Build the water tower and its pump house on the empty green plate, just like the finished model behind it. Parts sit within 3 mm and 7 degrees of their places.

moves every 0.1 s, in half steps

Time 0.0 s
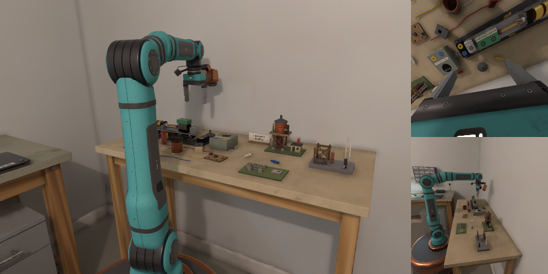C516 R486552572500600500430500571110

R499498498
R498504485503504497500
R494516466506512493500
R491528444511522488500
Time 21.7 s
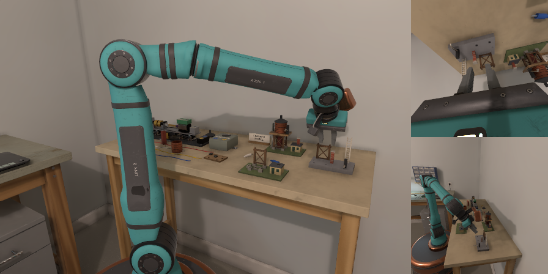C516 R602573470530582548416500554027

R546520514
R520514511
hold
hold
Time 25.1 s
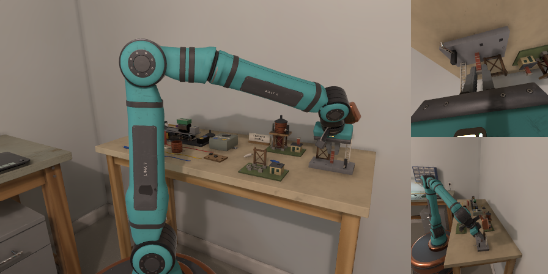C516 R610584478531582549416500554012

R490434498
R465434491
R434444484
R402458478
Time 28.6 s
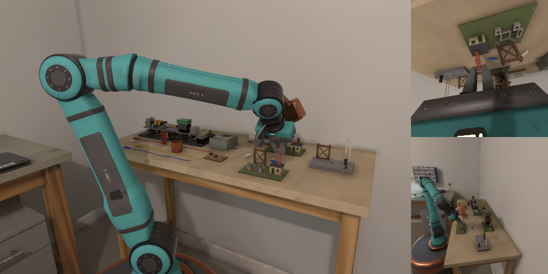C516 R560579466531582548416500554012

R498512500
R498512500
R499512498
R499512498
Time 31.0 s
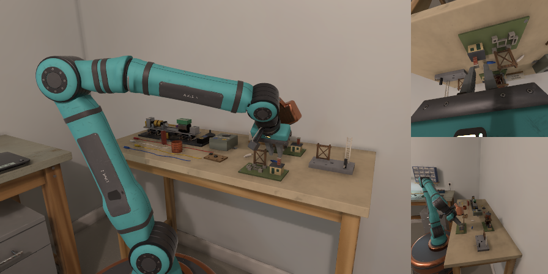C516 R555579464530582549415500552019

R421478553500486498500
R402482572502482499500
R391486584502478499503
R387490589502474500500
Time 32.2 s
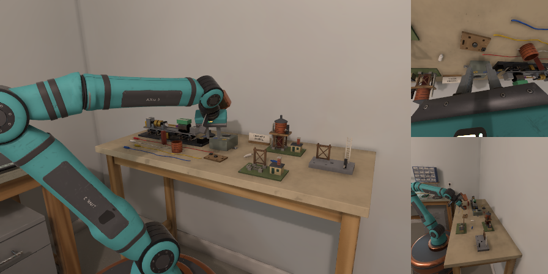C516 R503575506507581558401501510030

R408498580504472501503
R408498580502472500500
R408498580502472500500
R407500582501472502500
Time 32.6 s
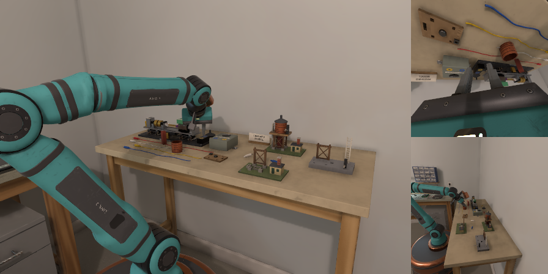C516 R488575519497581559400501494033

R405500584503472503500
R402502587503472503500
R397502590503472503500
R394506595503472503500
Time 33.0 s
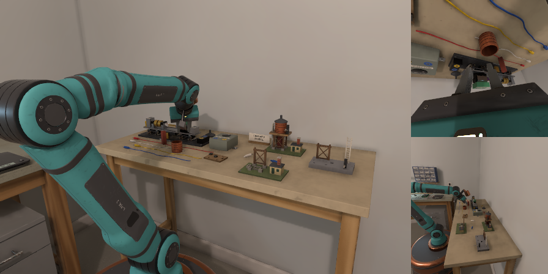C516 R471576534487580559402501478033

R393508597502472500500
R395510598502474500500
R406510588501478502500
R422514575501484502500
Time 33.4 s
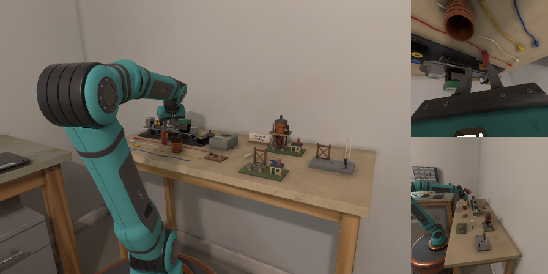C516 R455577549479580556406501465033

R445516554501490502500
R469516535
R485510517
R494506507502498500500
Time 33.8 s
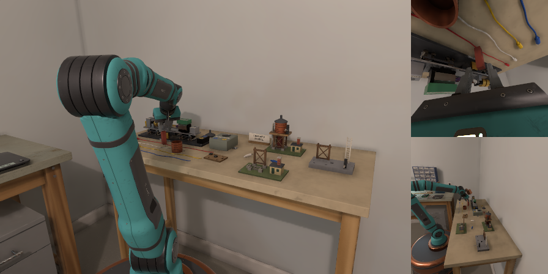C516 R449580555477580556408500462033

hold
hold
hold
R497514505500488500500
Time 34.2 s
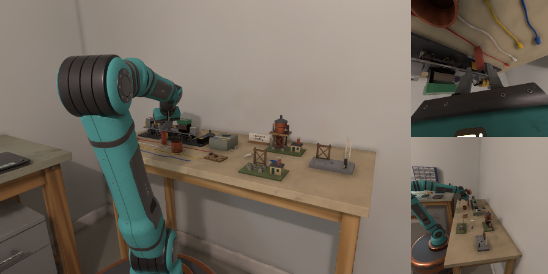C516 R449580556477579556408500461033

R495530511500476500500
R491542518500470500500
R486542521500472500500
R485538521500482500500
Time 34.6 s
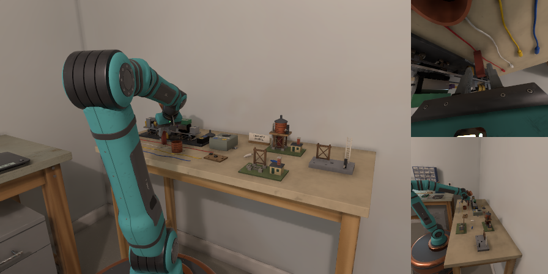C516 R448587559468579552415501447033

R485532517
R489520512
hold
hold
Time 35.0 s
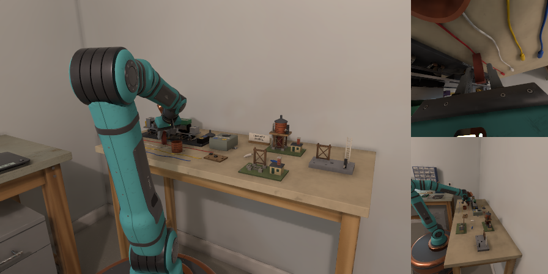C516 R446590561467579551416501445033

R500498498500500500467
R500498498
hold
hold
hold
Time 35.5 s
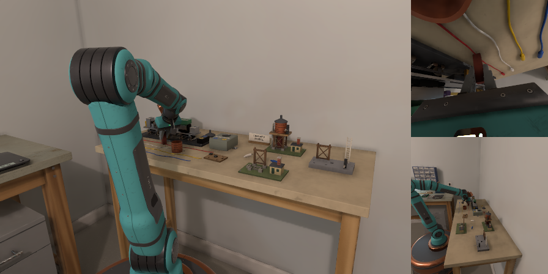C516 R446590561467579551416500445017

hold
R498476493500502500500
R500454484500504500500
R510430459500512500500
R527422434500518500500
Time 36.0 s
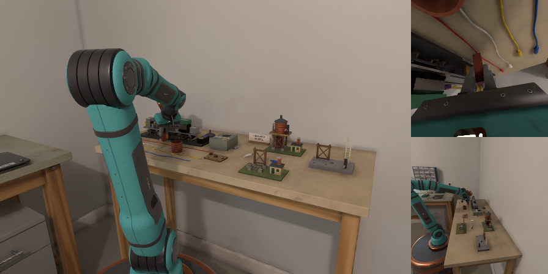C516 R447585559468579552415500447017

R548426415500524500500
R565438405500526500500
R578456402500530500500
R586468402500532500500
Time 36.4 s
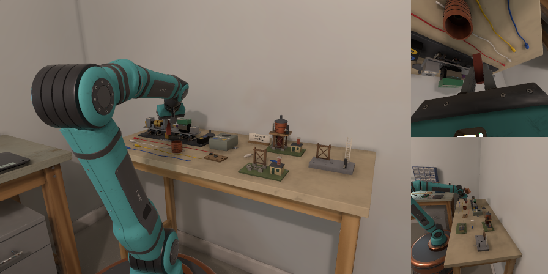C516 R456574544475579556408500460017

R590478403500534498500
R594486404499536498500
R593494408499536498500
R594498412499536498500
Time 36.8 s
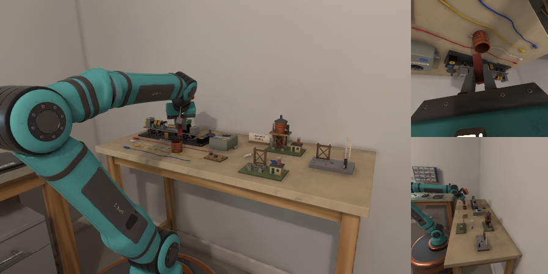C516 R472571527487579560402500479017

R591502415498534500500
R590504419498534500500
R589506423498534500500
R589508425497534497500
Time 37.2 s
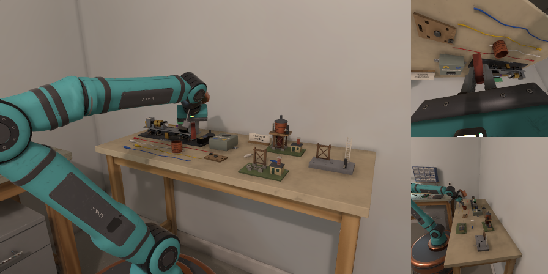C516 R487571513498579562400499499017

R589510425497534497500
R591512426498532500500
R593514426498532500500
R595516425498532500500
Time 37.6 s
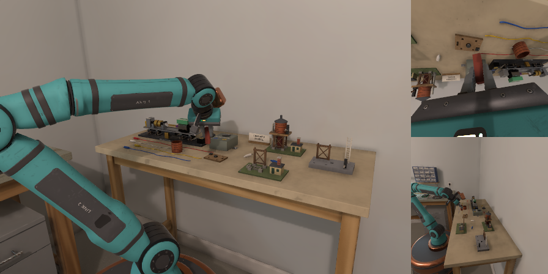C516 R502572501510579561402499517017

R597518423498532500500
R602520422498532500500
R606524421498532500500
R612528421498532500500
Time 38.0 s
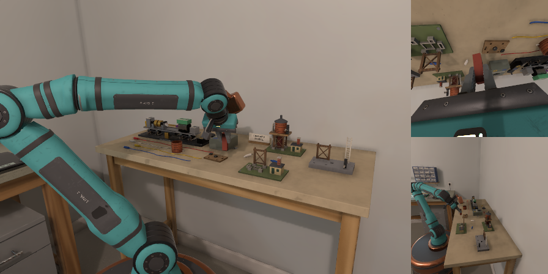C516 R518576488521579558406499535017

R616532424498530500500
R611534433498526500500
R601536451498522500500
R580536468498516500500
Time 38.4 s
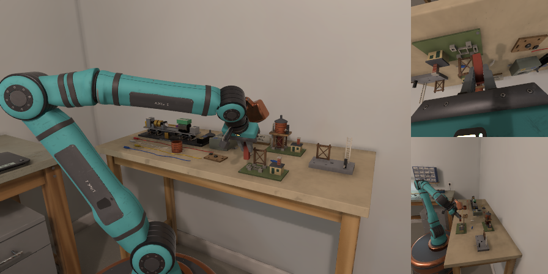C516 R536581477530579553413499549017

R554536489498512500500
R529530499
R512518503
R502508500
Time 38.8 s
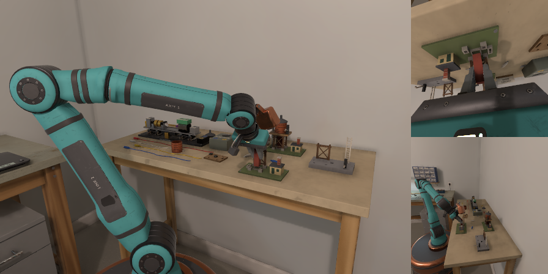C516 R543586476532580551416500554017

hold
hold
R500498498
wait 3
R500500498
hold
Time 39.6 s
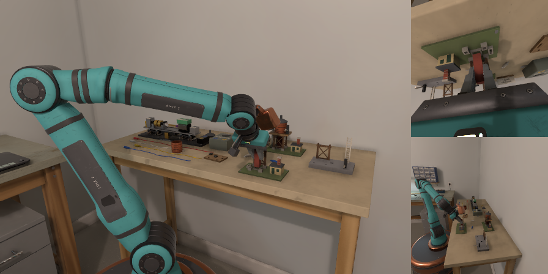C516 R543587475533580551416500554017

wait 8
R500498500
R500500500
R500504500
R500508500
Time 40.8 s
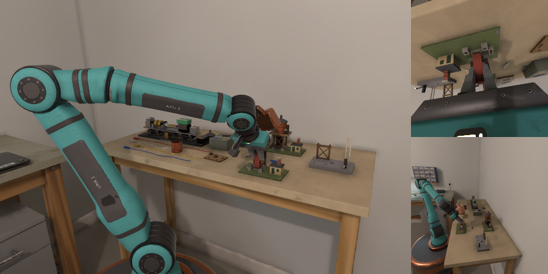C516 R543587476532580551416500554017

R500510500
R500510500
R500508498
hold
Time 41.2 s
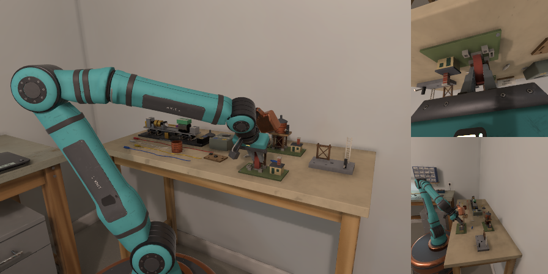C516 R543589476532580551416500554017

hold
R500500500500500498500
hold
hold
R500500500500500500510
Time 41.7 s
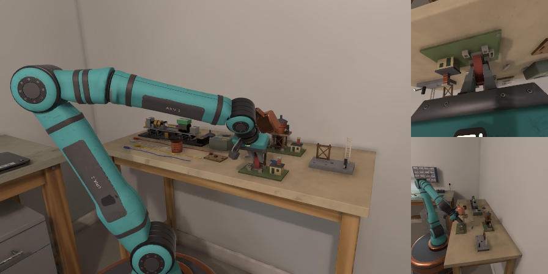C516 R543589476533579551416500554017

R500500498500500500507
hold
hold
R495490495
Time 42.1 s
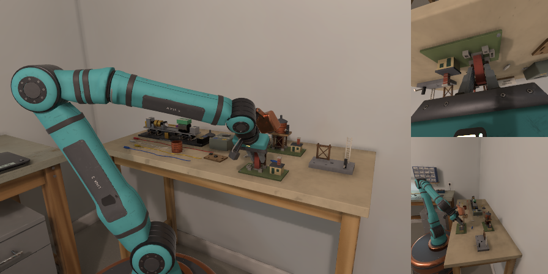C516 R544589476533579551416500554024

R486468480
R479444468
R480422464
R499418473
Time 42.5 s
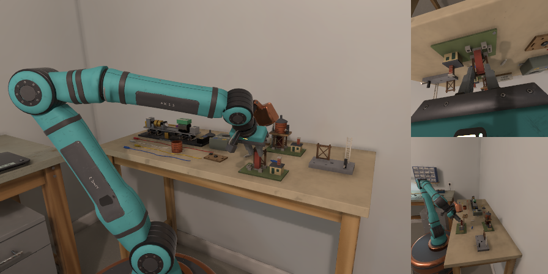C516 R541580471533579551416500554024

R541430485
R585450496502500500504
R618474507
R633490512502500499514
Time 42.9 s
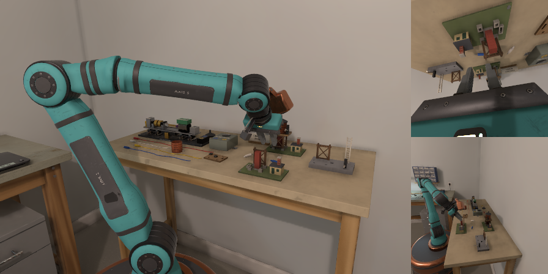C516 R554572471533579552416500554037

R635504519
R637510522502500499512
R634518525
R633522527502500499510
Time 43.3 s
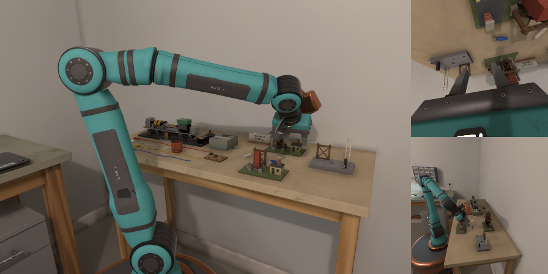C516 R578574474533579552416499554059

R629524530
R620524530
R602524529
R576522527
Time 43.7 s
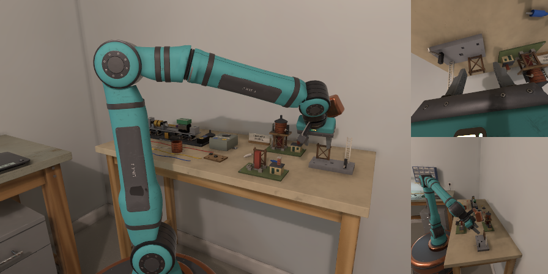C516 R598579479533578553415499553060

R546516522
R523510514
hold
hold
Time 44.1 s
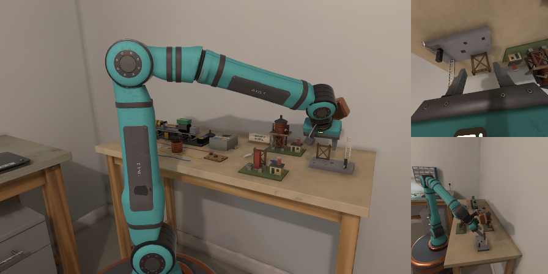C516 R603581482533578553416500554060

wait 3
R496498501
R494496500
hold
R496496501
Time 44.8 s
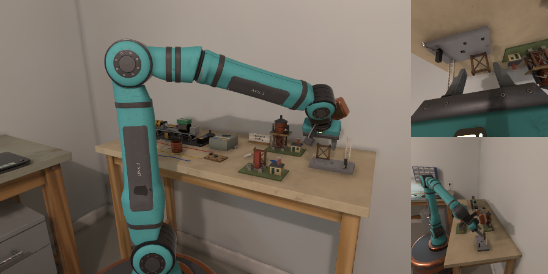C516 R602581482533578553416500554060

hold
hold
R502512509
R506528516
R513540524
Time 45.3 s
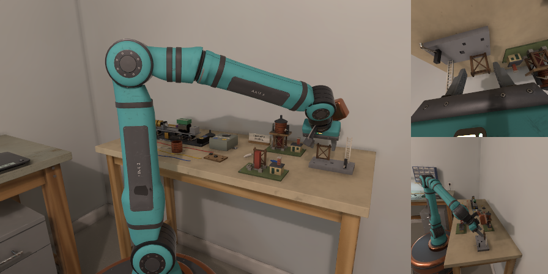C516 R603583483533578553416500554060

R514542526
R513536524
R509530521500502500500
R505516514
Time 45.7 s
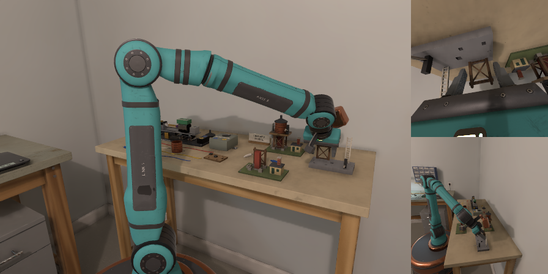C516 R605590487533578553416500554060

hold
hold
R498498500500500500460
R498498500500500500460
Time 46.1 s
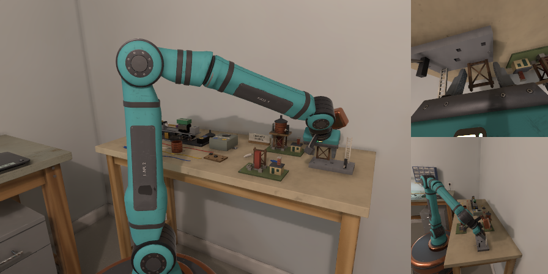C516 R606591488534578552416500554058

R498498500500500500460
R498498500500500500490
R498498500500500500490
R498498500500500500490
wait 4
R498486501
R496474501
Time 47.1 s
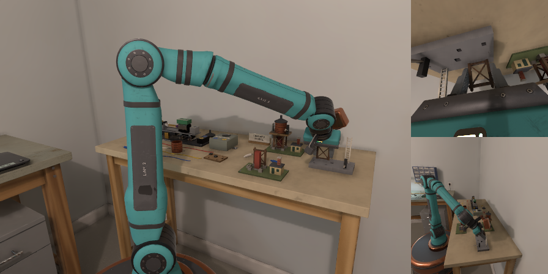C516 R606591488533578553416499554045

R496454501
R490440498
R473434493
R446438485
